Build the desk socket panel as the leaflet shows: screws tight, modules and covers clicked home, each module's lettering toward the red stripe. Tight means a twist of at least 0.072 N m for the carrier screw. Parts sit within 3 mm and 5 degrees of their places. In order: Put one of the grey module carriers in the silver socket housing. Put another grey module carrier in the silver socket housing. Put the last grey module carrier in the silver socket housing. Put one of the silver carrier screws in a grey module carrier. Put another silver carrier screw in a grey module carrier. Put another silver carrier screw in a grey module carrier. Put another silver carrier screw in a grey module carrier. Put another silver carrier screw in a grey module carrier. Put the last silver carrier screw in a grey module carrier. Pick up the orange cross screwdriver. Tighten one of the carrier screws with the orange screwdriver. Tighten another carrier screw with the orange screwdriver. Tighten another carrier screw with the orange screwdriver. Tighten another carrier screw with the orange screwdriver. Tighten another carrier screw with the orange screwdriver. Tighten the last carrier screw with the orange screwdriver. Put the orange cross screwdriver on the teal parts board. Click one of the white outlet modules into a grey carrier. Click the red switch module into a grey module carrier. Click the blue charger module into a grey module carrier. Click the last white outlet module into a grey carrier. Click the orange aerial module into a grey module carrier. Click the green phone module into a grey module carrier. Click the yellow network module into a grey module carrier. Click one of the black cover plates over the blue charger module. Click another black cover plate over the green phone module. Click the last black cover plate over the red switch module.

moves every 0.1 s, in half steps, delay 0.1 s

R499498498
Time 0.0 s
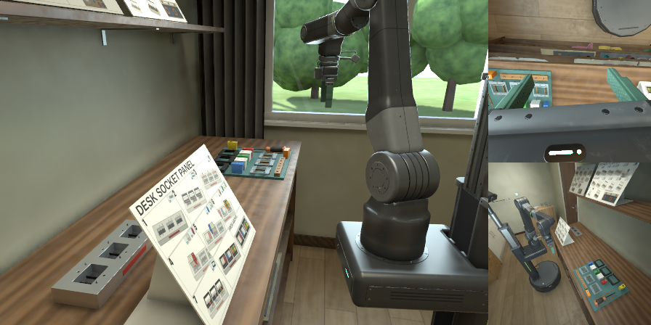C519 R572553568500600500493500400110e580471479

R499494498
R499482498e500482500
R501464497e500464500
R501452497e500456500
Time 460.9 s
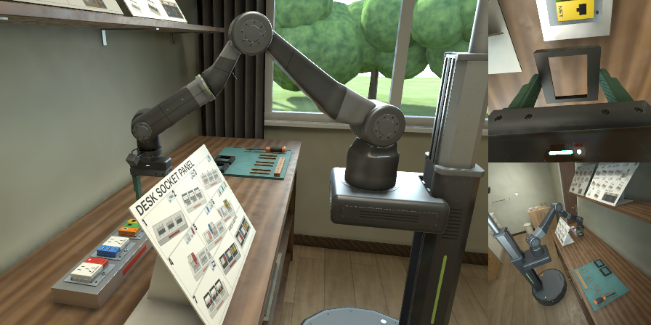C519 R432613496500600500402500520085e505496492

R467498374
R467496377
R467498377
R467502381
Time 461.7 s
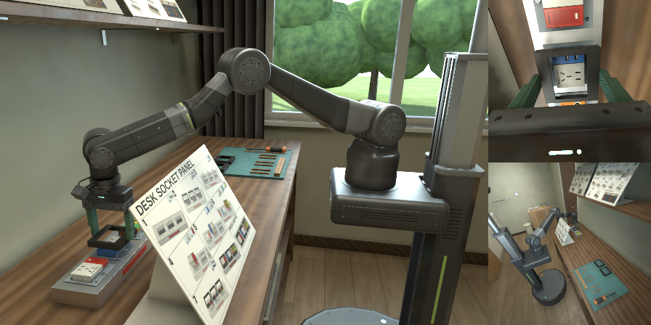C519 R419616449500600500402500520085e501516466

hold
hold
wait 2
R502498503
R504498505
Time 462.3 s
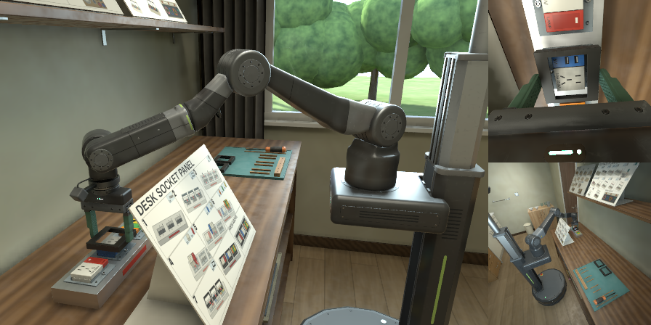C519 R419617449500600500402500520085e501517465

hold
R502496503
hold
hold
R503510500
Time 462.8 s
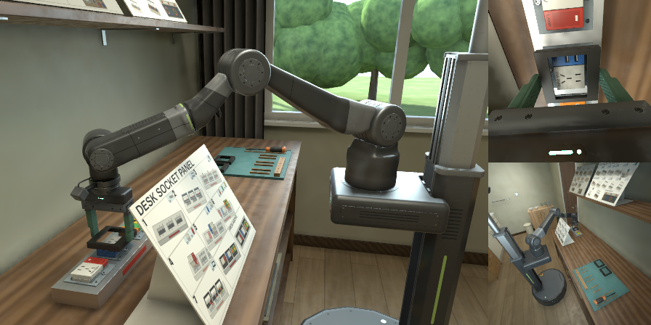C519 R419616450500600500402500520085e501516466

R503520500503500500500
R503522500
R503518500
R501516502
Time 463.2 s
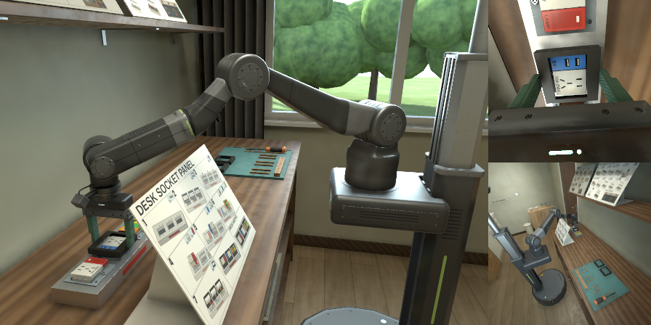C519 R419621449500600501402500520085e500519465

R501514502
hold
hold
R502514503
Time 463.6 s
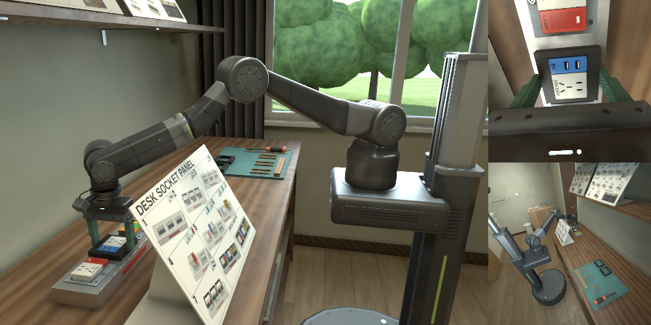C519 R419623449500600501402500520085e500521465

R502524503
R502532503
R502540503
R502540503
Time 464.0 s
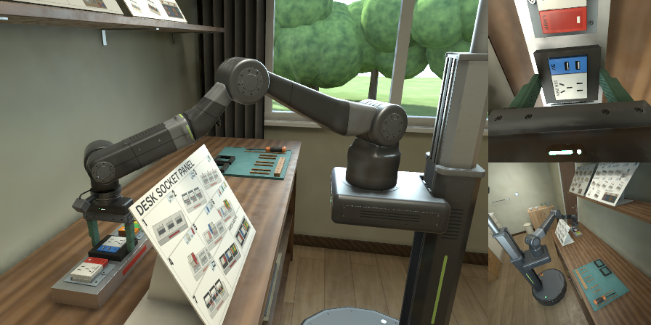C519 R419623449500600501402500520085e499522465

R502538503
R502524503
R502508503
R502498503
